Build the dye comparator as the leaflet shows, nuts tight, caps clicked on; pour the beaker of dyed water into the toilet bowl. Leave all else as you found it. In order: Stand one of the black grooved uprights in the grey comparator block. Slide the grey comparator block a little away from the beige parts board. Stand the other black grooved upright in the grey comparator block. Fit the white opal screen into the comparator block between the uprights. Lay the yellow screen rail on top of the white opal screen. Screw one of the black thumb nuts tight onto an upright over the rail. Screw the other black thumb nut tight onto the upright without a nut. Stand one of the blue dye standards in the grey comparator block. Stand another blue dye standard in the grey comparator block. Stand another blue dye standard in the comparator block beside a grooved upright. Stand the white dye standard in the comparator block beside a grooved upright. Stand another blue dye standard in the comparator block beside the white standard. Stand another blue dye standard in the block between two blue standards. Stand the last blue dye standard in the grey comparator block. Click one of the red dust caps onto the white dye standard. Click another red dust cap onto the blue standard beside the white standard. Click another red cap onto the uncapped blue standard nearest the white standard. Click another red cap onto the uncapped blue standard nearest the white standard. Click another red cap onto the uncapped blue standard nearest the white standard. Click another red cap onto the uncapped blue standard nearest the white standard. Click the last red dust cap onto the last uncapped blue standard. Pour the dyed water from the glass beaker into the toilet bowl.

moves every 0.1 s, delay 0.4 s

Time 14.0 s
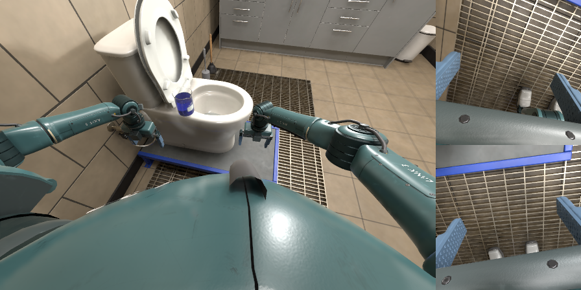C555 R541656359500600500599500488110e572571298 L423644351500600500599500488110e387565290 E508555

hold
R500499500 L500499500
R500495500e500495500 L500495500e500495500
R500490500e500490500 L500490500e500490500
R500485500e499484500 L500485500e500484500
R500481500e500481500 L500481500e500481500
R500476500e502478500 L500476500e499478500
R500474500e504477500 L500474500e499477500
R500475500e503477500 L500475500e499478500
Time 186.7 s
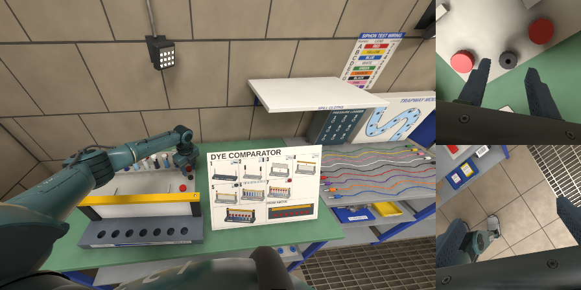C540 R601645250509594533597500474110e602565162 L465646374500600500564500577042e422574315 E515540

hold
hold
L502511499
L504521498500499500500
L503524498
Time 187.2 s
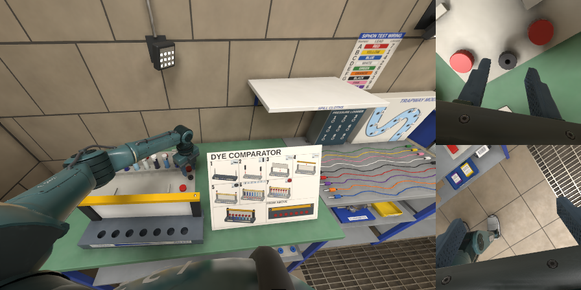C540 R601645250509594533597500474110e602565162 L465646375500600500563500577042e422574315 E515540

L501519500
L500515499
L500513499
hold
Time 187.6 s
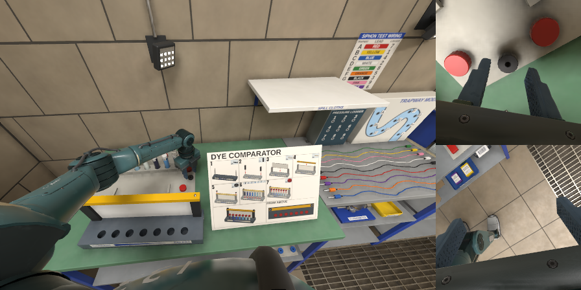C540 R601645250509594533597500474110e602565162 L466651374500600500563500578042e424576315 E515540

hold
L500500501
L500500501500500500460
L500500500500500500460
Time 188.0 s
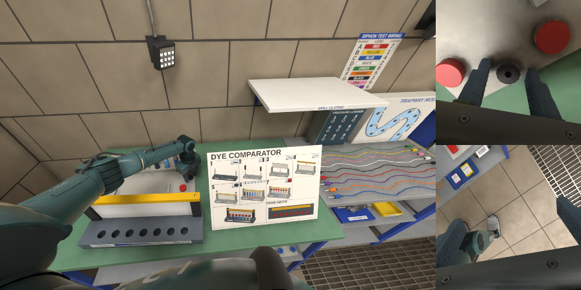C540 R601645250509594533597500474110e602565162 L466657374500600500563500578042e427579314 E515540

L500500500500500500460
hold
L500500500500500500460
hold
hold
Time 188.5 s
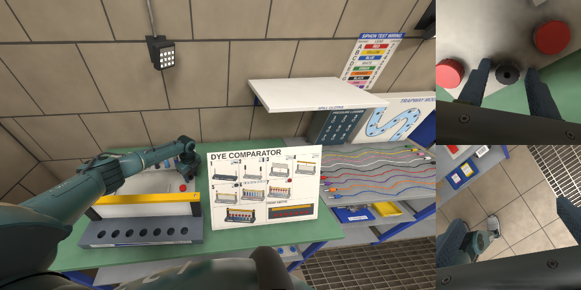C540 R601645250509594533597500474110e602565162 L466657374500600500563500578042e428579314 E515540

hold
hold
hold
hold
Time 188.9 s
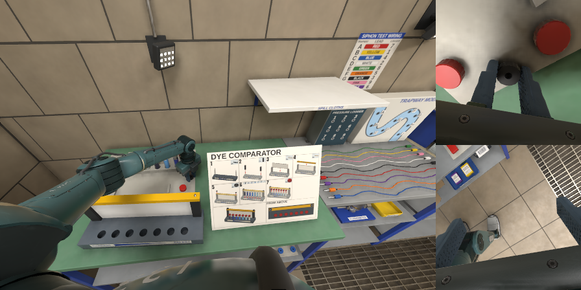C540 R601645250509594533597500474110e602565162 L466657374500600500563500578025e427579314 E515540

hold
hold
L501500500
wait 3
L500484499
L500466499e484485504
L499452498e480479505
L499449496
L499447493
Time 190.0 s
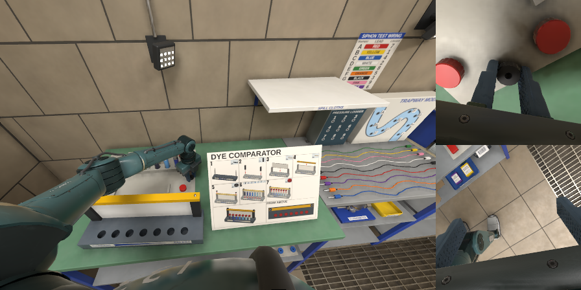C540 R601645250509594533597500474110e602565162 L467657374500600500563500578025e428579314 E515540

L499448489
L498452481500499501500
L498458471
L500470460499498500500e475489491
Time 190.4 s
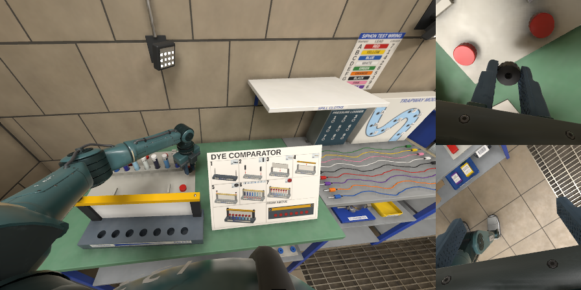C540 R601645250509594533597500474110e602565162 L467640373500600501563499578025e420572316 E515540

L504480453
L510486449499498500500
L516487450
L521487451499498500500
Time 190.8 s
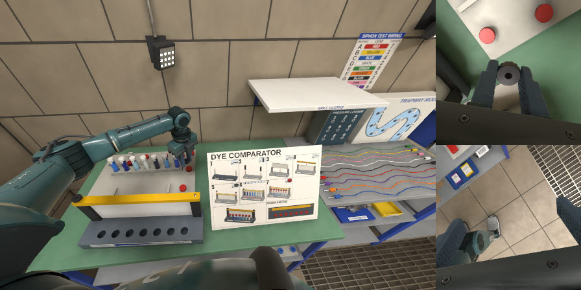C540 R601645250509594533597500474110e602565162 L466622367500600501562499578025e411566314 E515540

L524488454
L522492460499499500500
L518497468499499500500
L511500481
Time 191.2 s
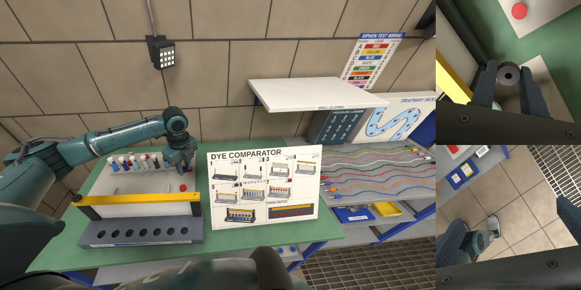C540 R601645250509594533597500474110e602565162 L470612346500600501561499580025e404564311 E515540

L504500493
L501500499
L500500500
L501501500
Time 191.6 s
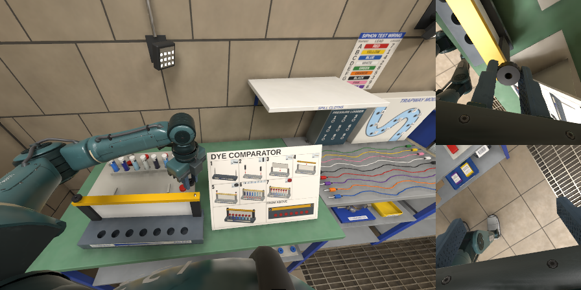C540 R601645250509594533597500474110e602565162 L478608331499600501559500581025e407566312 E515540

L502506498
L503511496
L503513496500500499500
L503512496
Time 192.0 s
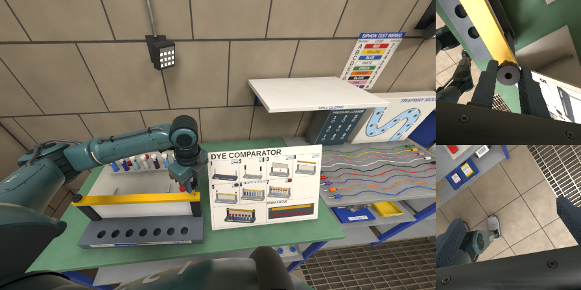C540 R601645250509594533597500474110e602565162 L480608327500600500559500581025e408566312 E515540

L502510498
L502508499
L501506500
L500505500
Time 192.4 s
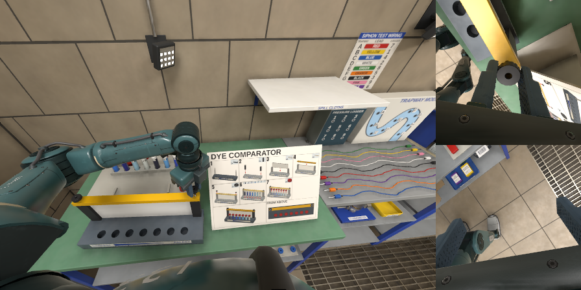C540 R601645250509594533597500474110e602565162 L481613326500600500559500581025e408568311 E515540

L500504500
hold
hold
L500501500
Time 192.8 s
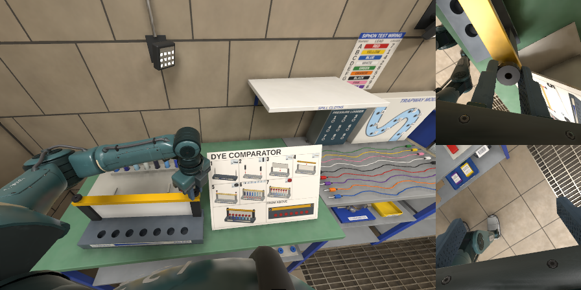C540 R601645250509594533597500474110e602565162 L481615326500600500559500581025e408570311 E515540

L500499500
L499498500
L498498501e498494501
L498500501e498496500
L499503501
L500504500
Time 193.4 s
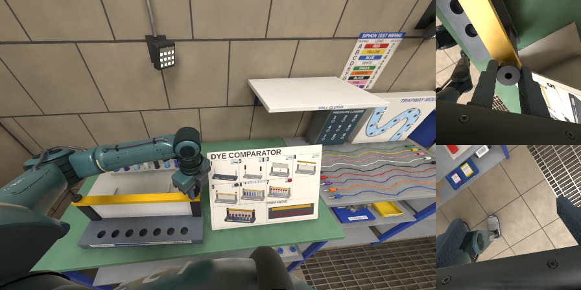C540 R601645250509594533597500474110e602565162 L481615325500600500559500581025e408570311 E515540

L500504500
hold
hold
hold
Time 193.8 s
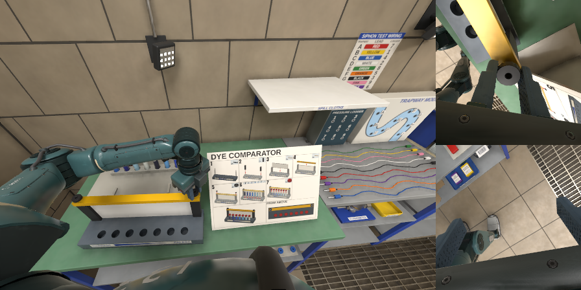C540 R601645250509594533597500474110e602565162 L481616326500600500559500581025e408569311 E515540

L499501501500522501500
L499501501500545501500
L499501501500557500500
L499501501499559500500
L499501501499559501500e499490504
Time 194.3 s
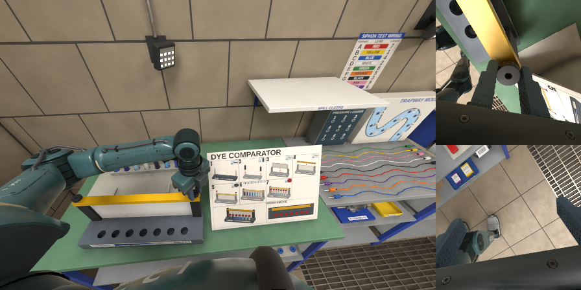C540 R601645250509594533597500474110e602565162 L481617326500600500559500581025e408569311 E515540

L499501501500558501500
L499501501500558501500
L499501501500559501500
L500501501500559501500
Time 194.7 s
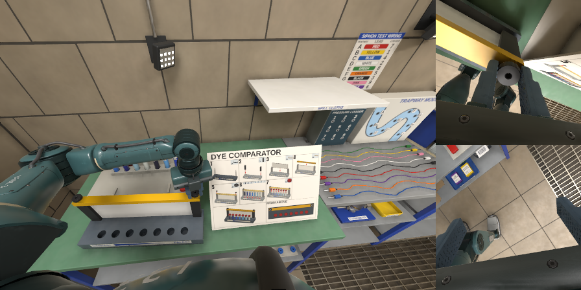C540 R601645250509594533597500474110e602565162 L481617326500600500597500522025e407567312 E515540

L500501501499558501500
L500501501499558501500e500492503
L500501501500558500500
L500501501500558500500
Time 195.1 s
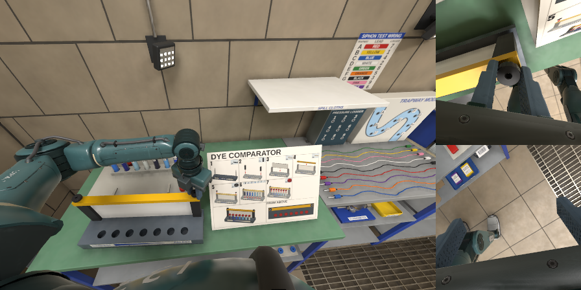C540 R601645250509594533597500474110e602565162 L481617326500600500582500443025e407564313 E515540

L500501501500558500500
L500501500499558500500
L500501500499558500500e500493502
L500501500499558500500
